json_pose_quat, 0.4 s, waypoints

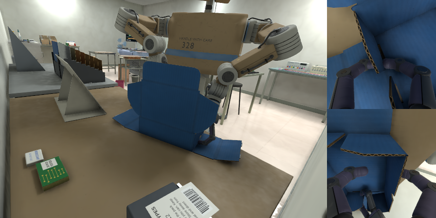R 376 -55 45, 2 26 -97, -99 11 1, 49, tips 0 -32 130, 0 33 131. L 477 119 4, 58 -11 -81, -42 -89 -18, 1, tips 0 9 128, 0 -8 130. Base. Camera 1021 177 352, -87 -33 -38, -38 92 8
{"right": {"position": [0.376, -0.055, 0.045], "rotation": [0.093, -0.659, 0.741, 0.091], "gripper": 0.049, "thumb": [0.000, -0.032, 0.130], "index": [0.000, 0.033, 0.131]}, "left": {"position": [0.477, 0.119, 0.004], "rotation": [0.018, -0.922, 0.233, -0.307], "gripper": 0.001, "thumb": [0.000, 0.009, 0.128], "index": [0.000, -0.008, 0.130]}, "base": [0.000, 0.000, 0.000]}

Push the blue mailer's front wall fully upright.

{"right": {"position": [0.383, -0.056, 0.045], "rotation": [0.093, -0.658, 0.742, 0.090], "gripper": 0.047, "index": [0.000, 0.031, 0.131]}, "left": {"position": [0.475, 0.121, -0.007], "rotation": [0.023, -0.922, 0.242, -0.303], "gripper": 0.000, "thumb": [0.000, -0.002, 0.121], "index": [0.000, 0.015, 0.115]}}
